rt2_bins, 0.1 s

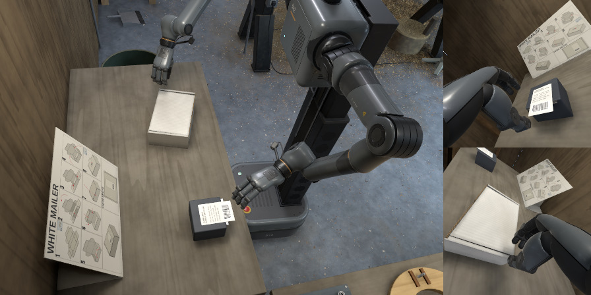R 559 -177 139, 2 1 -100, 44 90 1, 25, tips 17 26 123, 25 68 125, 6 67 124, -14 68 121. L 319 415 158, 43 22 -88, -78 -40 -48, 63, tips 16 -7 124, 27 -87 125, 6 -86 124, -16 -86 121. Base. Camera 560 927 1105, -16 -59 -79, -99 13 10

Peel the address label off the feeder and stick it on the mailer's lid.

0 128 128 128 128 128 128 227 128 137 126 127 123 126 128 126 127 128 128 128 128 127 122 131 119 120 138 127 125 128 128 132 128 128 132 128 128 131 128 128 128 128
